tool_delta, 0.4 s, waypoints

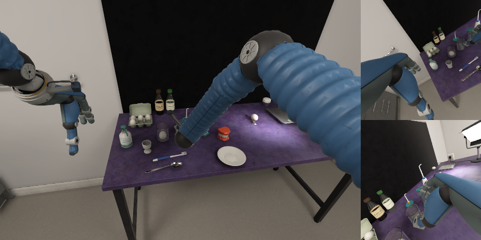R 36 555 843, -35 57 75, 86 -12 49, 88, tips 27 18 198, 42 132 200, 11 132 200, -18 65 106. L -362 387 528, 0 100 0, 17 0 -99, 154, tips 27 17 196, 37 -167 198, 7 -168 200, -22 -169 194. Camera 690, 0 53 85, 100 0 0

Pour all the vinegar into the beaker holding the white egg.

R501501498t500500500i500500500m500500500r500500500 L501502499500500500500
